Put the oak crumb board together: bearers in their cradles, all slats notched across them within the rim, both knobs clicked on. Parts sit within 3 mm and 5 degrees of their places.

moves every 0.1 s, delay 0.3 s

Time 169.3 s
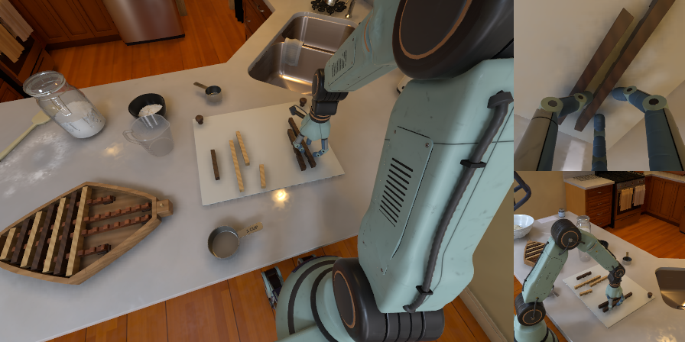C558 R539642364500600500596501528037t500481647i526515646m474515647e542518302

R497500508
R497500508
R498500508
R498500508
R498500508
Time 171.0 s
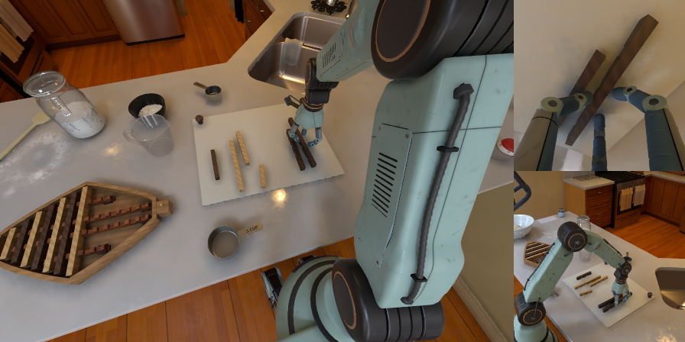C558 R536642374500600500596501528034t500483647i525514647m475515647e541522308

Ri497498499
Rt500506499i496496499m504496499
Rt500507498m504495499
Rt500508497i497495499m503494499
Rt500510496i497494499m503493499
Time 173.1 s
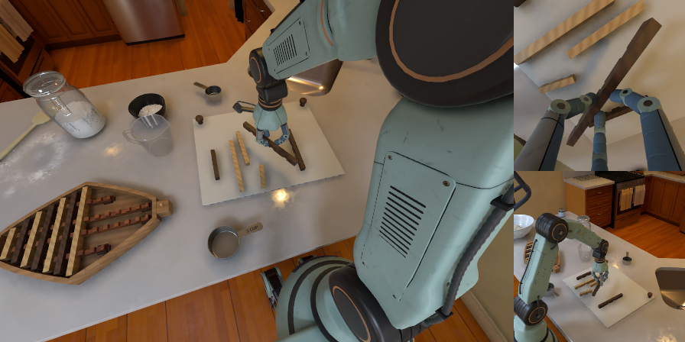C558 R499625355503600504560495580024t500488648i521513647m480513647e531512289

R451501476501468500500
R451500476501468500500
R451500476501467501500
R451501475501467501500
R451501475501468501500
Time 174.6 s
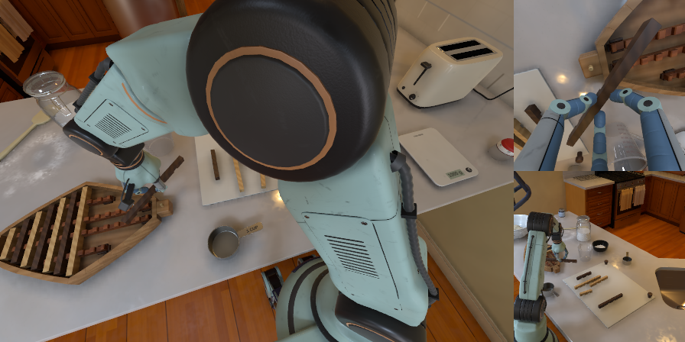C558 R419626313487599506408486536024t500488648i521513647m480512647e500522283

R449502476499471502500
R447504475499475502500
R452508477500483502500
R461510481500491502500
R477514488
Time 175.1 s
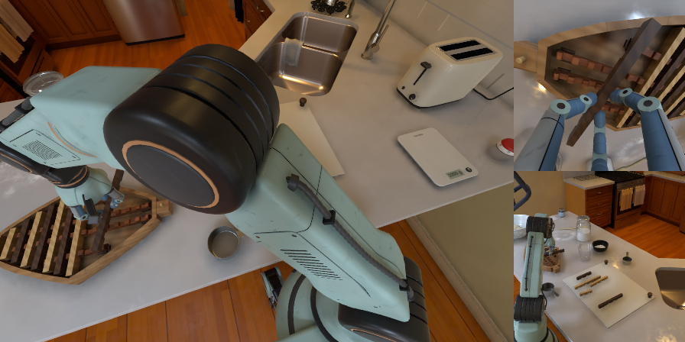C558 R392626299483598497403483482024t500488648i521513647m480512647e482535281

R491517496
R498511500500500501500
hold
hold
R500501500
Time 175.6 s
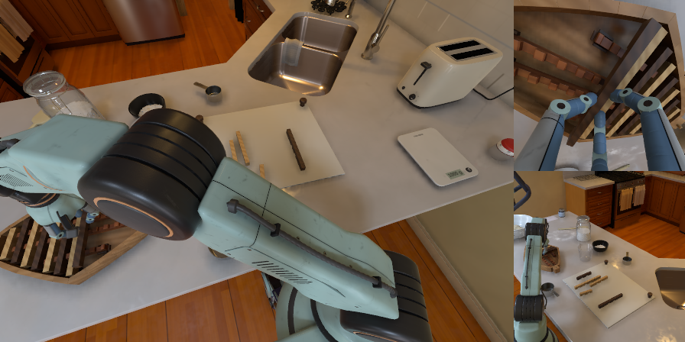C558 R381633293482598495405481474024t500488648i521513647m480512647e473545279

R501503501499499500500
R501504501498499501500
R500505501498499501500
R500505500
R500505500
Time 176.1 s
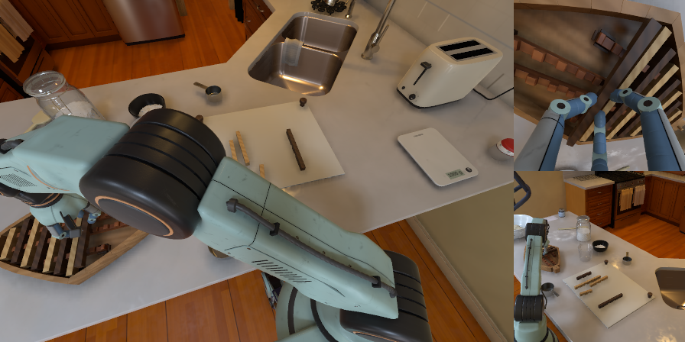C558 R381634294481598494406480473024t500488648i521513647m480512647e474545280

R500504500
R500503500
R500502500
hold
hold
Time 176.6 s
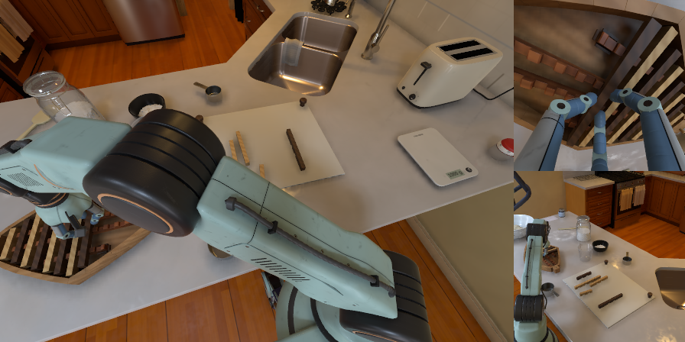C558 R381637294481598493406480473024t500488648i521513647m480512647e473546280

hold
Rt500496499i504502500m497502499
hold
Rt500496499i503502499
Rt500496499i504502500m495502500
Rt500495500i502501500
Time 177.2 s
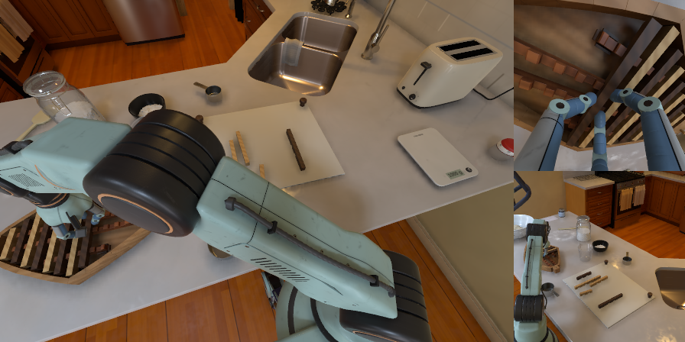C558 R381637294481598493406480473028t500485647i522514647m479514646e473546280

Ri501500500
Rt500499500i501500500
hold
hold
R500489499t500501500
R502478501
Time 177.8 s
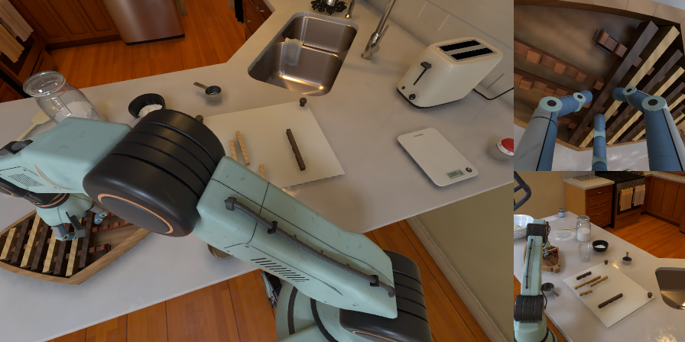C558 R381637294481598493406480473037t500480647i526515647m474516646e473546280

R514475507500500499500
R527478515
R540484522501500498500
R549491527501501497500
R554495529501501496500
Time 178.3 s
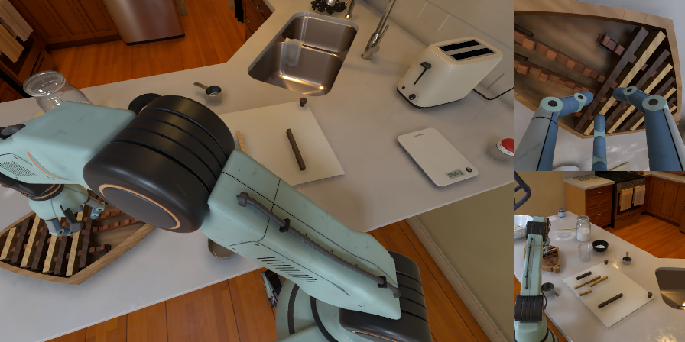C558 R387627297481598493406480473037t500481647i526515647m474516646e479539281

R555497529501500496500
R554499529501500495500
R554500530501501495500
R554500530501501495500
R555500530502501495500
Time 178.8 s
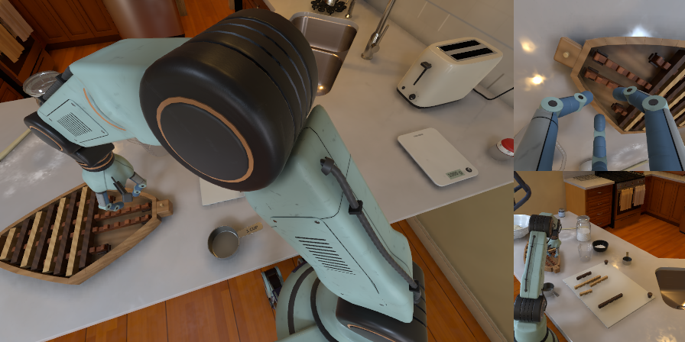C558 R415624312487599495405486474037t500481647i526515647m474516646e496525286

R555500529502500496500
R554500529501500496500
R554500530501501495500
R554501530502501495500
R553504529502501495500
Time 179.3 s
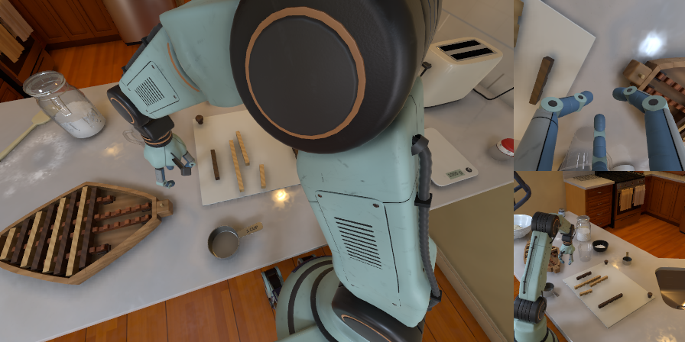C558 R444624329493600498404492474037t500481647i526515647m474516646e511518288

R549506527
R542510523501500497500
R533513519
R520517512
R508518505
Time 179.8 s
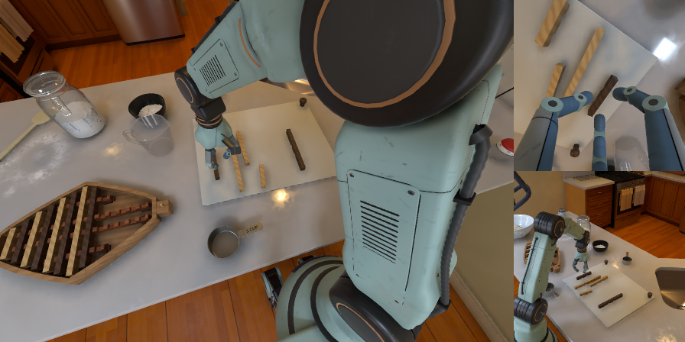C558 R471627344499600500403499475037t500481647i526515647m474516646e521516291

R502511501
hold
hold
hold
R500506500500501500500
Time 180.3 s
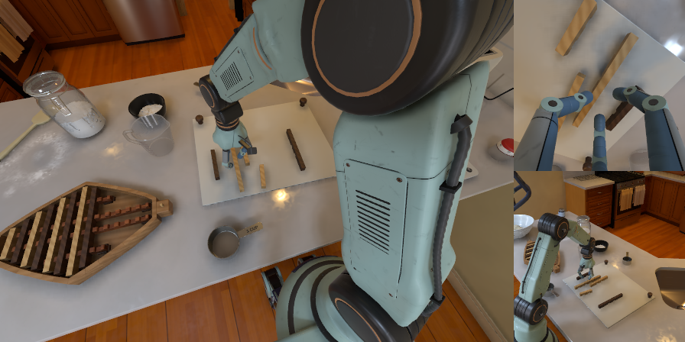C558 R477634347500600500403500475037t500481647i526515647m474516646e521517294

R500513501
R500516501
R500515500
R500513499
R500509500
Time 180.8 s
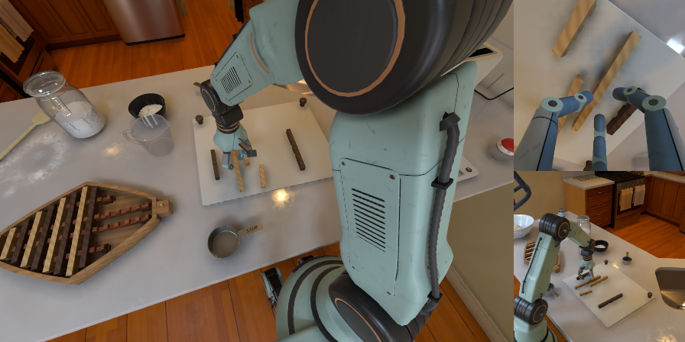C558 R477638347500600500403500476037t500481647i526515647m474516646e520519296

R500505500
hold
hold
hold
Rt500504501i496497500m503498501
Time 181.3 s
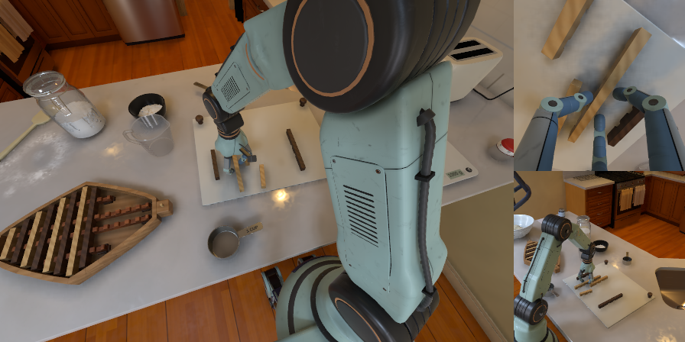C558 R477642347500600500403500476037t500481647i526515647m474516646e518520298

hold
Rt500504501
Rt500506500i496498500m504497500
Rt500507499m504497500
Rt500507498i495497499m504497499
Rt500510496i495496498m506496498
Rt500511495i495494498m506494498
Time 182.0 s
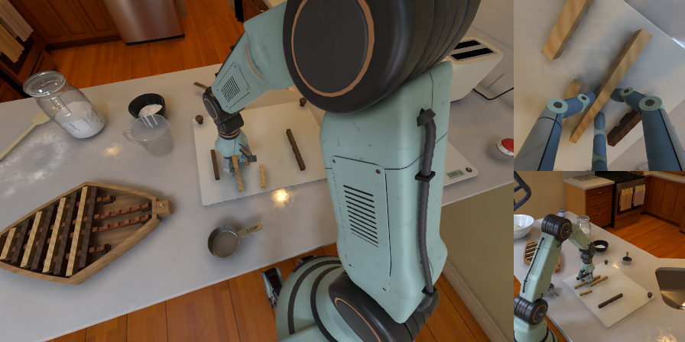C558 R477642347500600500403500476028t500486648i522513647m477514647e518520298

Rt500512493i495492497m505493497
Ri496491497m504492497
Rt500512493m504491497
hold
R500498500
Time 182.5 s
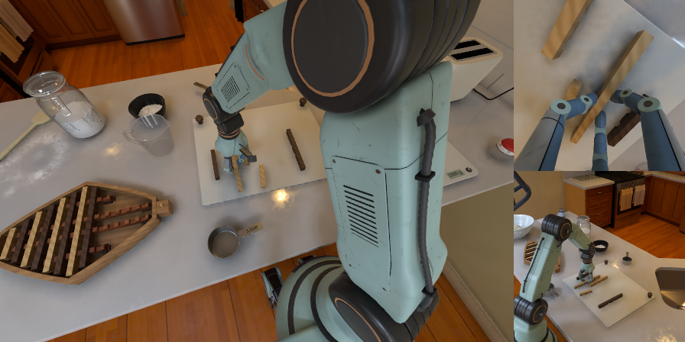C558 R477642347500600500403500476024t500489647i520514647m480514647e518520298

R500488500
R499476499
R490468494
R478466488
R462474480499500502500
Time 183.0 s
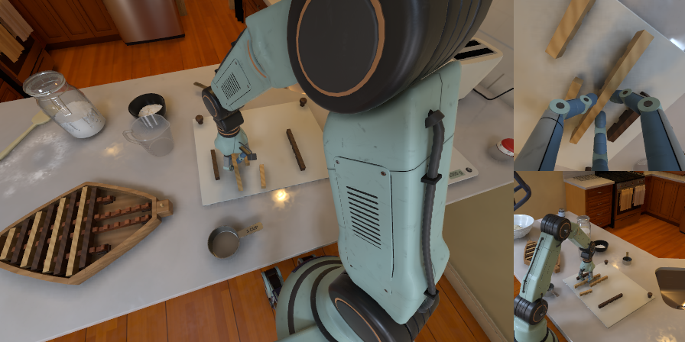C558 R477637347500600500403500476024t500488647i520513647m480513647e520518295

R449485472499500503500
R443492468499500504500
R442496467498499505500
R442499468498499505500
R442501468498500505500
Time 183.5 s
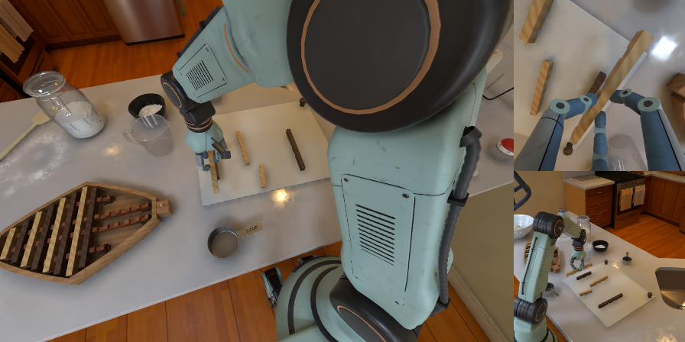C558 R455625335496600500403496476024t500488647i520513647m480513647e516516289

R442501467498500505500
R442501468499499505500
R442501468499499506500
R442502468498500506500
R442503468498500505500
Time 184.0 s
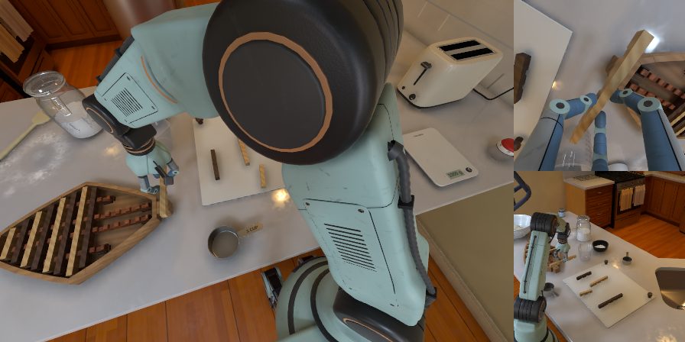C558 R424624317489599497404489475024t500488647i520513647m480513647e501522286

R445505469499499505500
R451508473499499504500
R461511479499500503500
R476516488
R490518495
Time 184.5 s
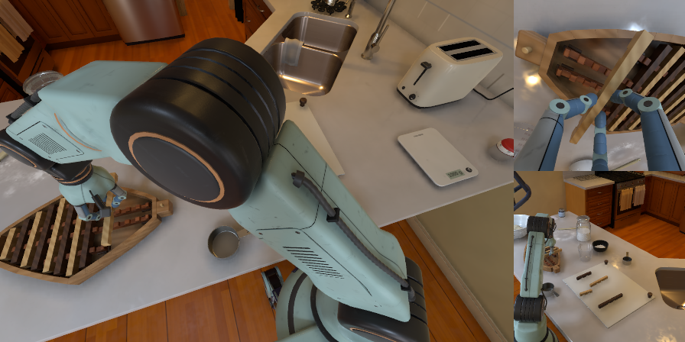C558 R394626299482598495405481475024t500488647i520513647m480513647e484534282

R498512499
hold
hold
hold
R500502500
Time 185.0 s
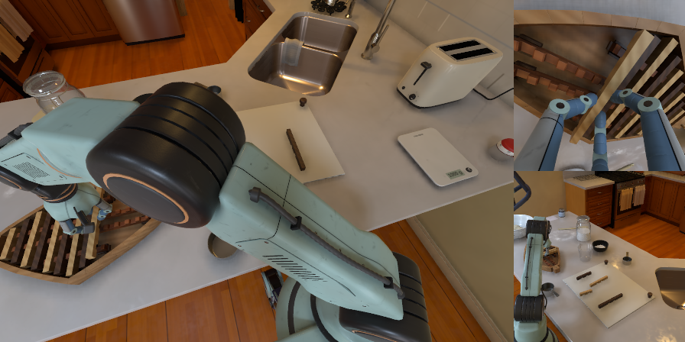C558 R388633296480598494405479475024t500488647i520513647m480513647e479539281

R500504500500500501500
R500505500500500502500
R500505500
R500506500
R500506500
R500505500
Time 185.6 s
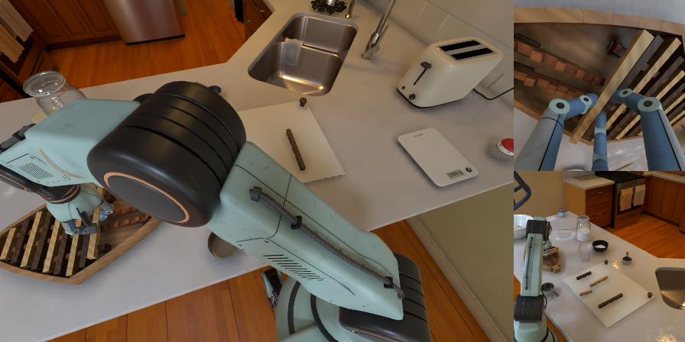C558 R388634296479597494406478475024t500488647i520513647m480513647e479539281

R500504500
R500503500
R499503500
hold
hold
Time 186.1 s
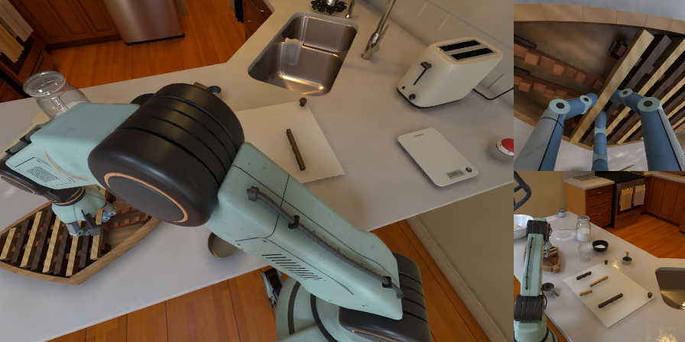C558 R388637296478597494406478475024t500488647i520513647m480513647e478540281

R500500500t500511494i497494498
hold
hold
Rt500511495
hold
hold
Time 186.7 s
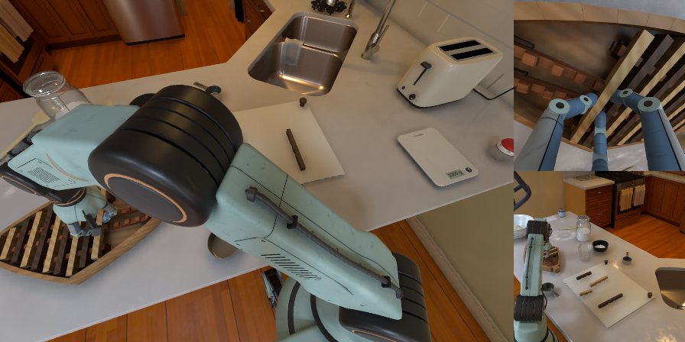C558 R387638296478597494406478475024t500488647i520513647m480513647e478540281

Rt500496499i503502499m497502499
hold
hold
Rt500496499i505502500m495502500
Rt500495501i503502501m497502501
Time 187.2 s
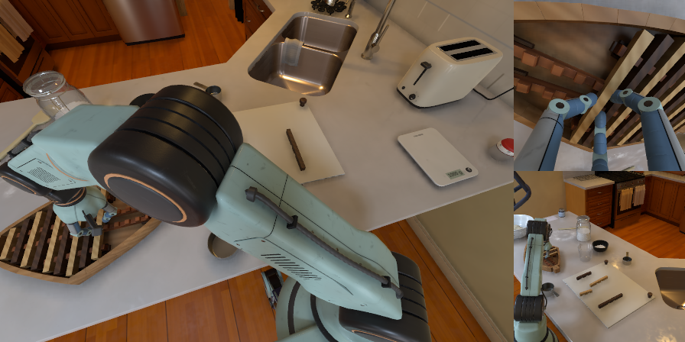C558 R387638296478597494406478475026t500486647i521514646m479514646e478540281

Rt500497501i502501501m498501501
hold
Ri500499500m500499500
hold
hold
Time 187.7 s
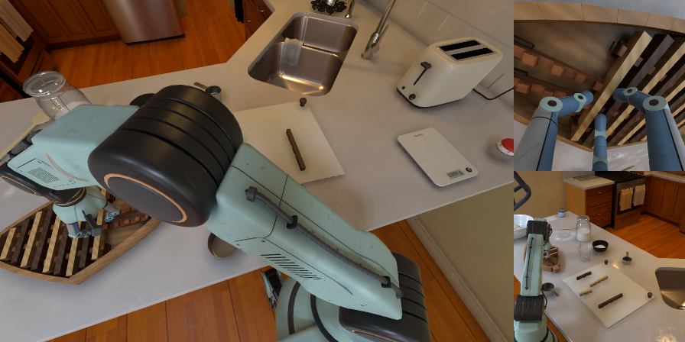C558 R387638296478597494406478475037t500481647i525516647m475516647e478540281

R500488500
R503477501
R515473506
R530477514i501500500
R545483521500500499500m499499500
R554490525501500497500
R557495526501500497500
